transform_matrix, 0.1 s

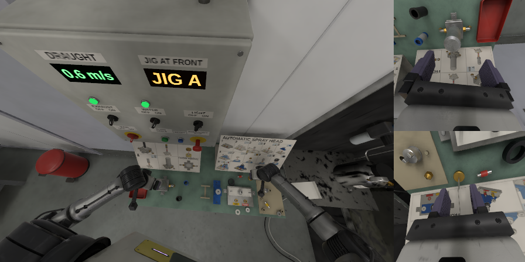R 428 -289 88, 0 0 -100, -25 97 0, 42. L 196 264 245, 0 0 -100, 0 100 0, 94. Base. Camera 219 20 939, 41 14 -90, 32 -95 0
right matrix: -0.969 -0.247 0.001 0.428 -0.247 0.969 0.000 -0.289 -0.001 -0.001 -1.000 0.088; gripper: 0.042
left matrix: -1.000 -0.002 0.001 0.196 -0.002 1.000 -0.002 0.264 -0.001 -0.002 -1.000 0.245; gripper: 0.094
base: 0.000 0.000 0.000

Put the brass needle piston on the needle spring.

right matrix: -0.969 -0.247 0.003 0.427 -0.247 0.969 -0.002 -0.289 -0.002 -0.003 -1.000 0.085
left matrix: -1.000 -0.002 0.001 0.196 -0.002 1.000 -0.003 0.264 -0.001 -0.003 -1.000 0.245
